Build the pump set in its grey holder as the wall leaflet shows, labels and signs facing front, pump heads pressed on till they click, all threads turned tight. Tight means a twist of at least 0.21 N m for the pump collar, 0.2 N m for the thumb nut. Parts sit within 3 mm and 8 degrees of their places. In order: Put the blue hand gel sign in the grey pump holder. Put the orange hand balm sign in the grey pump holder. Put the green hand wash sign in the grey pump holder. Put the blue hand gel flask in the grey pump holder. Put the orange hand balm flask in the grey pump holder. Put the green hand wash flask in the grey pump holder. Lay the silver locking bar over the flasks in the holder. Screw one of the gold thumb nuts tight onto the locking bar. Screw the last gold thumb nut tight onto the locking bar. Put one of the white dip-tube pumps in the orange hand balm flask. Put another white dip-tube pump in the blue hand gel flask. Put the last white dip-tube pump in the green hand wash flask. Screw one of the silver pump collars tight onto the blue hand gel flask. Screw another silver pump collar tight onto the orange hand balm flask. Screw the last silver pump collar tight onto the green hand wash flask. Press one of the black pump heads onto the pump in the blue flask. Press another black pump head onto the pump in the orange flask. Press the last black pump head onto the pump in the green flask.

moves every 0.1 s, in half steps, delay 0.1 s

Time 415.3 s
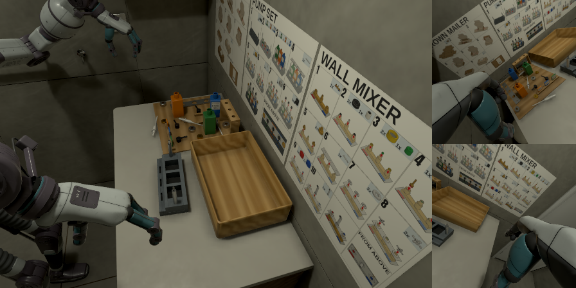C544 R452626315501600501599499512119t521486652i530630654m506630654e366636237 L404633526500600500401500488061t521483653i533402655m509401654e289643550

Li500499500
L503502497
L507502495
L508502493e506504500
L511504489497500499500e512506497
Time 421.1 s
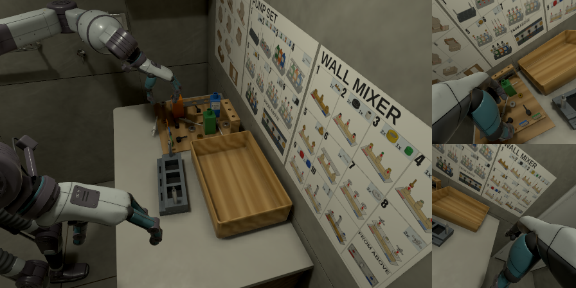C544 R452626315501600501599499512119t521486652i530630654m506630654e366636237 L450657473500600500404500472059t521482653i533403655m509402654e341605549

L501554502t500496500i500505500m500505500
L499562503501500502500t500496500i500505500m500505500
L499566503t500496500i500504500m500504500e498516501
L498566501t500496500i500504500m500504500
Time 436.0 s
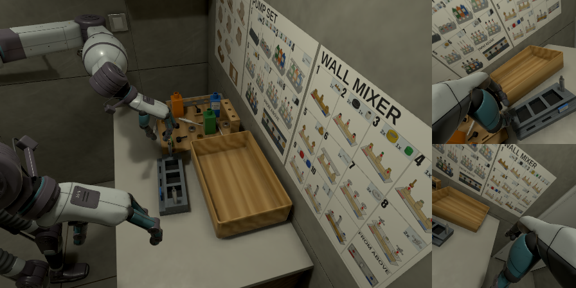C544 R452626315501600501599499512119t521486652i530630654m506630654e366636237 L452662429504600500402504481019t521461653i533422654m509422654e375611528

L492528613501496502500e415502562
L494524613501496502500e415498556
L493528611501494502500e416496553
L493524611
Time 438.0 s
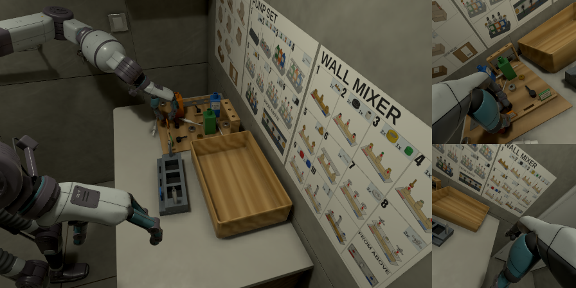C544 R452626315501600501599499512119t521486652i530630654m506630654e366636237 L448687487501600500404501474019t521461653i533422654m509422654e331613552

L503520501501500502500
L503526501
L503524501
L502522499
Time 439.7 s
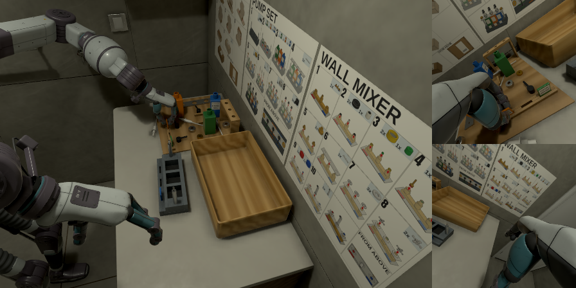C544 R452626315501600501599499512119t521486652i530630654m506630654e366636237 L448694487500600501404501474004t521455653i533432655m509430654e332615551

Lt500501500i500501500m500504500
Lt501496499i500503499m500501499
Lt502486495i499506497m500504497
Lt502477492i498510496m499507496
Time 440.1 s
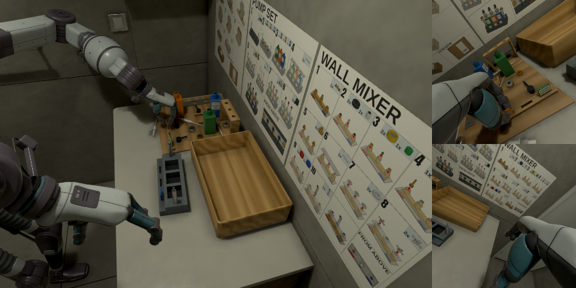C544 R452626315501600501599499512119t521486652i530630654m506630654e366636237 L448694487500600501404501474001t522455653i534433655m509432654e332615551

Lt502477491i497511495m499509495
hold
Lt503479492i497512495
hold
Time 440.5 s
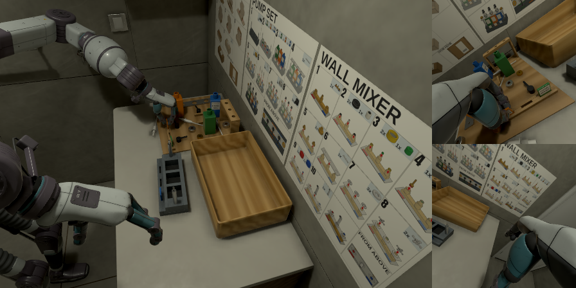C544 R452626315501600501599499512119t521486652i530630654m506630654e366636237 L448694487500600501404501474000t521453652i534433654m508432653e332615551

hold
L500484500
L500466500e498480505
L499442498
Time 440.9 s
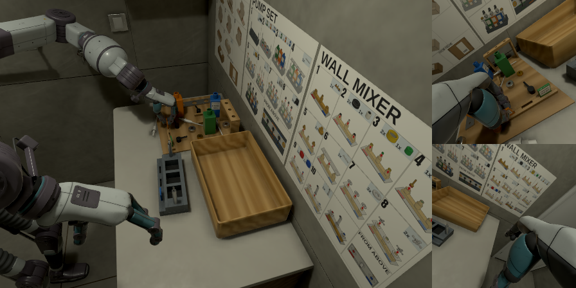C544 R452626315501600501599499512119t521486652i530630654m506630654e366636237 L448693487501600501404501474000t521453652i534433654m508432653e332615551

L499424496
L501406487
L501404471499502503500
L503422443
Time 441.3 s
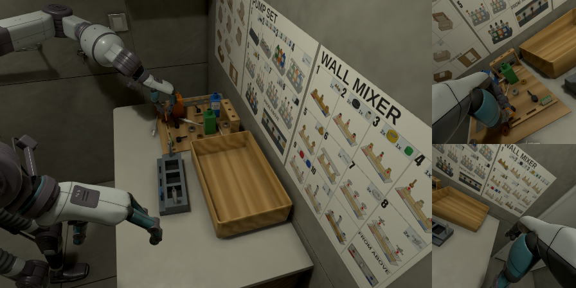C544 R452626315501600501599499512119t521486652i530630654m506630654e366636237 L448674484501600501404501474000t521453652i534433654m508432653e332609552

L505446416501504502500e556490479
L507474394e573498473
L507492389500504500500e580504463
L506504387500504500500e584514457
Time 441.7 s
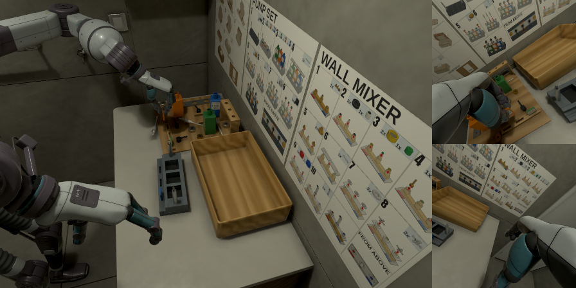C544 R452626315501600501599499512119t521486652i530630654m506630654e366636237 L449667465500600501403500476000t521453652i534433654m508432653e346609547

L507500389500504500500e585512453
L505502388501504502500e587514448
L505500388500504500500e585512442
L506500387500504500500e585512438
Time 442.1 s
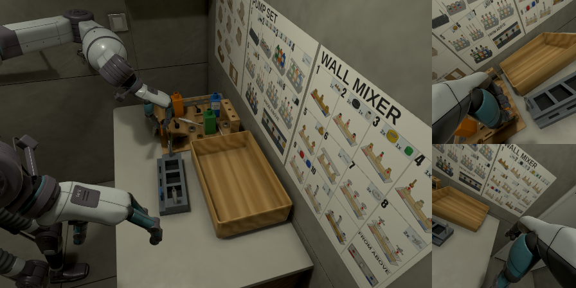C544 R452626315501600501599499512119t521486652i530630654m506630654e366636237 L450667445500600501402500478000t521453652i534433654m508432653e359611540

L506500387500504500500e583510432
L505502388500504500500e580512427
L505502390500504500500e575510424
L505514399500504500500e568516427
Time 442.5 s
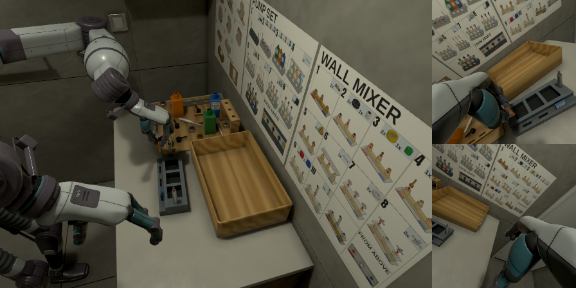C544 R452626315501600501599499512119t521486652i530630654m506630654e366636237 L451667422500600501402501481000t521453652i534433654m508432653e376613526

L504526412e557520432
L502544436500502500500
L503556458
L501564480
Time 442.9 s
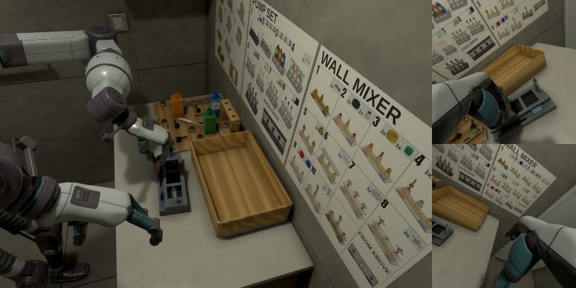C544 R452626314501600501599499512119t521486652i530630654m506630654e366636237 L452675404500600501402500483000t521453652i534433654m508432653e389619511

L500564494e499532492
L499554498e495522498
L499540498
L500520500
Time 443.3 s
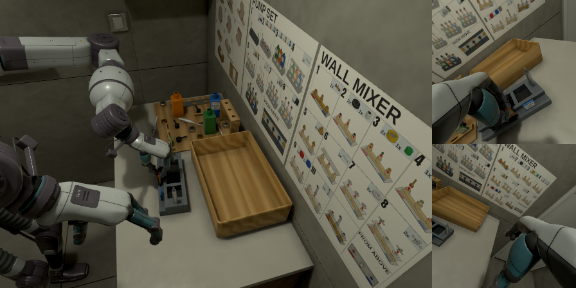C544 R452626315501600501599499512119t521486652i530630654m506630654e366636237 L452686403500600501402500483000t521453652i534433654m508432653e388624510

hold
hold
hold
hold
hold
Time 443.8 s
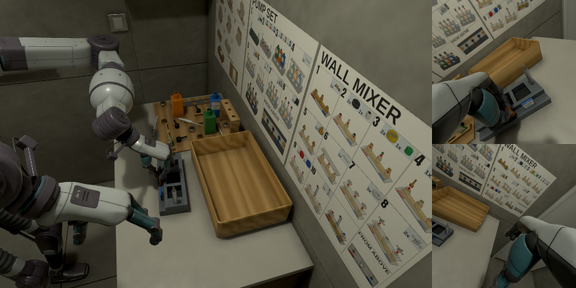C544 R452626315501600501599499512119t521486652i530630654m506630654e366636237 L452687403500600501402500483000t521453652i534433654m508432653e388625510

hold
L500502500501498497500
L500504500500496496500
L498508501499494496500
L501510502499496496500
L501510502
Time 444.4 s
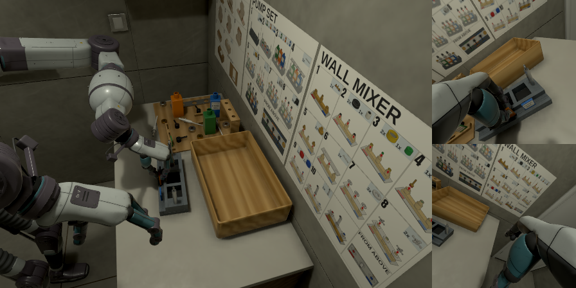C544 R452626315501600501599499512119t521486652i530630654m506630654e366636237 L452688404503600500402503480000t521453652i534433654m508432653e388626510

L500512500
L500510500
L500500500
hold
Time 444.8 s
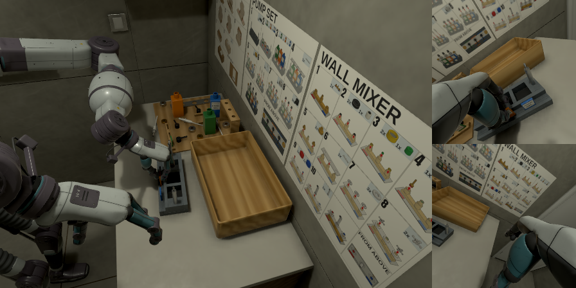C544 R452626315501600501599499512119t521486652i530630654m506630654e366636237 L452689404504600500402504480000t521453652i534433654m508432653e387627510

hold
L500500500
hold
hold
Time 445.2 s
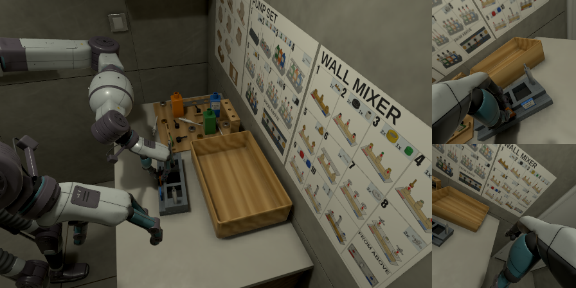C544 R452626315501600501599499512119t521486652i530630654m506630654e366636237 L452689404503600500402503480000t521453652i534433654m508432653e388627510

hold
L499502498
L497502499
hold
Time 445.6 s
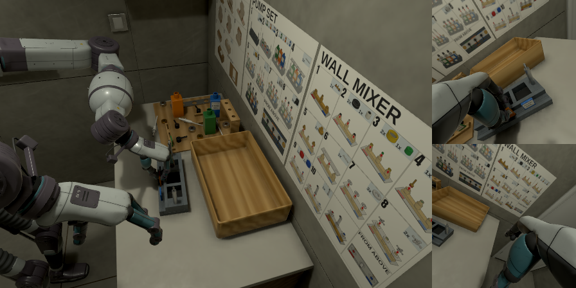C544 R452626315501600501599499512119t521486652i530630654m506630654e366636237 L452689403503600500402503480000t521453652i534433654m508432653e388627509

L497502499500498500500
L497500499
hold
L500502500
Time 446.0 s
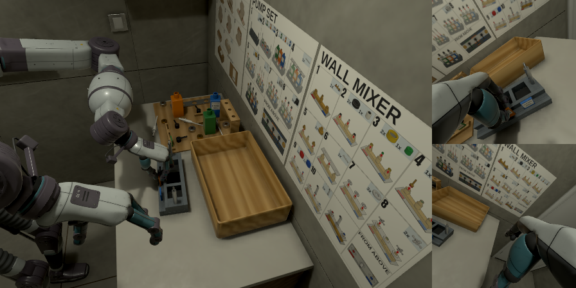C544 R452626315501600501599499512119t521486652i530630654m506630654e366636237 L451689403503600500402503479000t521453652i534433654m508432653e388627509

L500504500
L500506500
L503506501
L503506501
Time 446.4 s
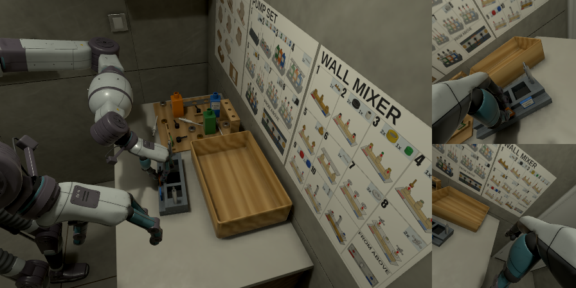C544 R452626315501600501599499512119t521486652i530630654m506630654e366636237 L452690403503600500402503479000t521453652i534433654m508432653e387628509

L500506500
L500504500
hold
hold
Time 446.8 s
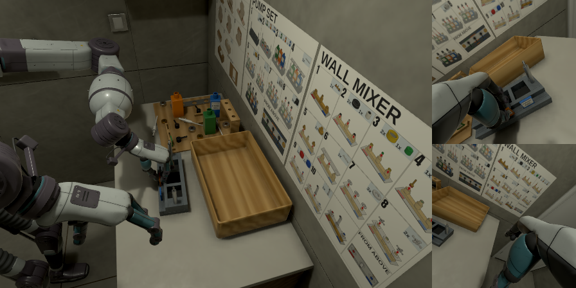C544 R452626315501600501599499512119t521486652i530630654m506630654e366636237 L452691403503600500402503479000t521453652i534433654m508432653e387628509

Lt502482494m500508497
Lt501492497i499505498m500503498
Lt500501500i500499500m499500500
Lm499500500
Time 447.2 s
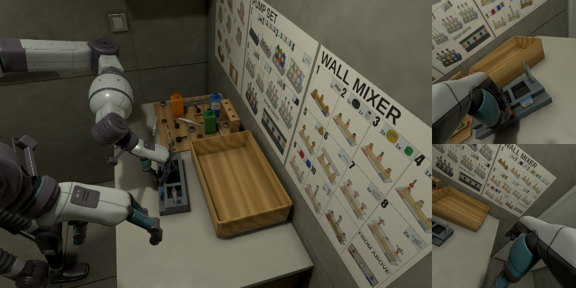C544 R452626315501600501599499512119t521486652i530630654m506630654e366636237 L452691404503600500402503479001t521454652i534433654m509431654e387628509

Li500499500m500499500
Lt500500499i500499500
Lt500501500i500498500m500498500
Lt500504500i500495500m500496499
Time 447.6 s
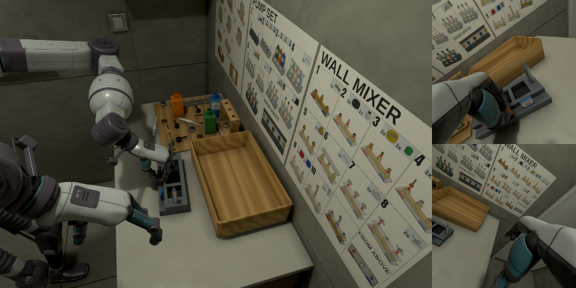C544 R452626315501600501599499512119t521486652i530630654m506630654e366636237 L452691403503600500402503479004t521455652i534432654m509430654e387628509

Li500495500
Lt500502500i500495500m500498500
Lt500499500i500499500
hold
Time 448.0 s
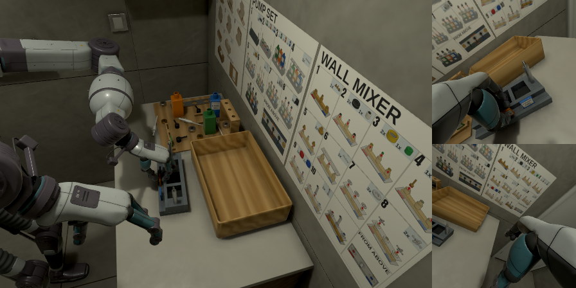C544 R452626315501600501599499512119t521486652i530630654m506630654e366636237 L452691404503600500402503479011t521458653i534427654m508427654e387628509

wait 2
L500486500
L500466500
L500440500t500501500i500498500m500499500e508468503
L500424500t500502500e509456505
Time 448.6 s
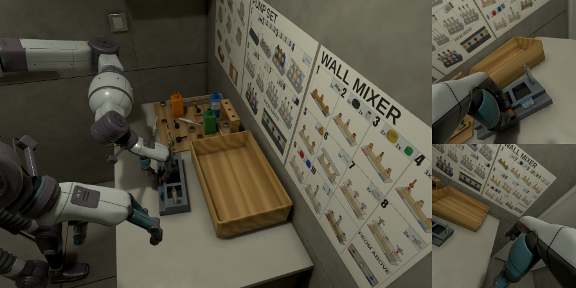C544 R452626315501600501599499512119t521486652i530630654m506630654e366636237 L452686404503600500402503479010t521457653i534427654m508427654e388625510

L500406506e506448509
L501400519t501503501i500497501m501497501e499448518
L502416549t501503501m501496501e481454538
L504442578501498502500i500497500e459464558
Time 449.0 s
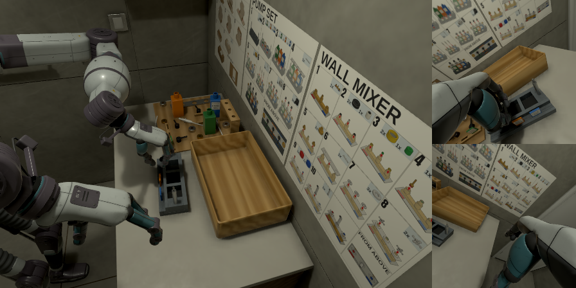C544 R452626314501600501599499512119t521486652i530630654m506630654e366636237 L452668406504600500402504479015t521460653i534424655m509425654e387615514

L508470600e442476571
L509492608499496503500t500501500e432486573
L506510612e429496570
L510504610501496502500e427492566
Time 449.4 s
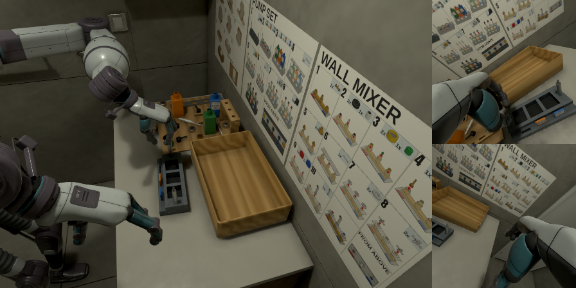C544 R452626315501600501599499512119t521486652i530630654m506630654e366636237 L453663424502600500403502477019t522461653i534422654m509422655e378612525

L508510611501496502500e427494560
L508514607e428494553
L506528590500498500500
L505544571500498500500
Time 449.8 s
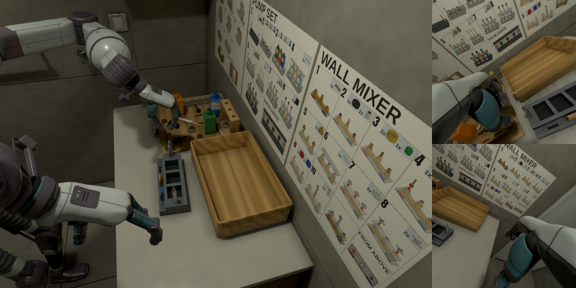C544 R452626315501600501599499512119t521486652i530630654m506630654e366636237 L455664446501600501403501475019t522462653i534422654m509422655e363611537

L503558546
L503562529500498500500
L502566514e492520501
L500566506
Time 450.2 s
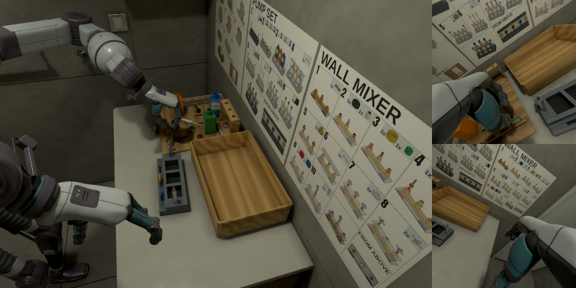C544 R452626315501600501599499512119t521486652i530630654m506630654e366636237 L456675457501600501403501474019t522462653i534422654m509422655e355615541

L500554500
L500538500
L500520500
hold
